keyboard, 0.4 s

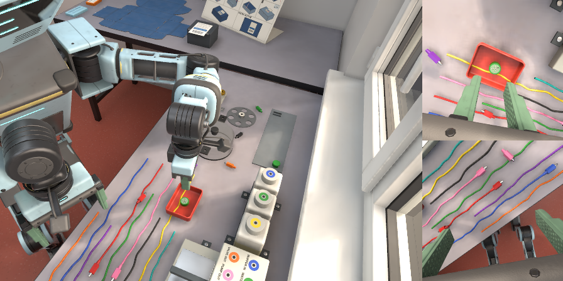R -237 533 270, 0 100 0, -74 0 -67, 110. L -25 617 437, 1 100 0, -18 0 -98, 32. Base. Camera 732, 4 73 68, 100 -6 0

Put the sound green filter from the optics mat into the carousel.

L> d71 r30 w37 e1
